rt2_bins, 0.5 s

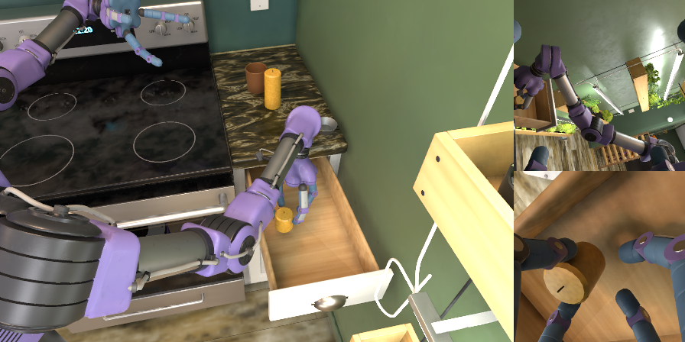R 592 -392 69, -33 3 -94, 60 -76 -23, 66, tips 0 -45 179, 41 0 177, 0 41 177, -48 3 179. L 752 22 516, -17 -98 1, 36 -6 93, 195, tips 0 110 179, 110 0 179, 0 -110 179, -110 0 179. Camera -79 -553 941, 65 25 -72, 33 -94 -3

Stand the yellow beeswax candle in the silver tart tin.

0 130 128 137 129 129 128 172 128 130 128 126 128 128 128 125 127 130 128 128 128 128 128 128 128 128 0 128 128 128 128 128 128 128 128 128 128 128 128
